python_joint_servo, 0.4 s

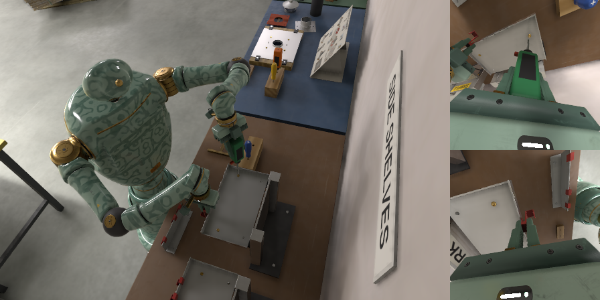R joints 87 13 -67 84 129 -139 9, 515 -47 250, 1 0 -100, -94 -34 -1, 9. L joints 111 37 -76 102 133 -122 93, 511 152 391, 30 -7 -95, 25 97 1, 42. Torso joints 321. Base. Camera 953 -345 1273, -43 43 -80, 77 63 -7
right.servo_j([1.512, 0.233, -1.167, 1.462, 2.251, -2.424, 0.158])
right.gripper.move(0.009)
left.servo_j([1.938, 0.650, -1.325, 1.787, 2.317, -2.125, 1.623])
left.gripper.move(0.042)
torso.move(0.321)
base.move(0.000, 0.000, 0.000)

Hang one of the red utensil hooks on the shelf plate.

right.servo_j([1.506, 0.212, -1.164, 1.423, 2.231, -2.430, 0.131])
right.gripper.move(0.000)
left.servo_j([1.928, 0.663, -1.324, 1.807, 2.306, -2.117, 1.623])
left.gripper.move(0.032)
